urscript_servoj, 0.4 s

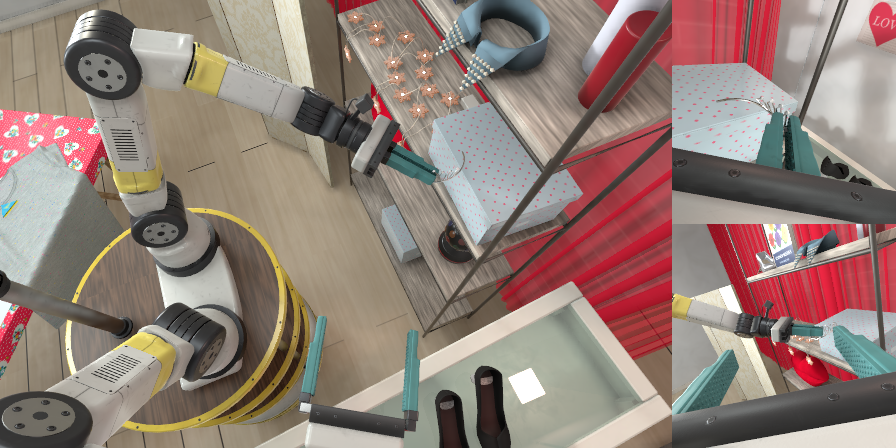R joints -41 -17 -86 104 59 98 75, 409 -318 689, 50 87 -7, 86 -50 -7, 110. L joints 1 11 10 119 109 35 44, 649 -65 552, 64 -72 -25, -74 -67 1, 6. Camera 378 -402 1240, 9 41 -91, 93 -36 -8
servoj([-0.7138, -0.2910, -1.4993, 1.8169, 1.0286, 1.7028, 1.3098]) # right
rq_move(0) # right
servoj([0.0089, 0.1922, 0.1794, 2.0802, 1.9045, 0.6138, 0.7655]) # left
rq_move(241) # left

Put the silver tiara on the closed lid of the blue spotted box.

servoj([-0.7128, -0.2920, -1.4987, 1.8169, 1.0281, 1.7046, 1.3097]) # right
servoj([-0.0864, 0.4111, 0.1010, 1.6116, 1.1430, 0.5591, 1.5196]) # left
rq_move(253) # left
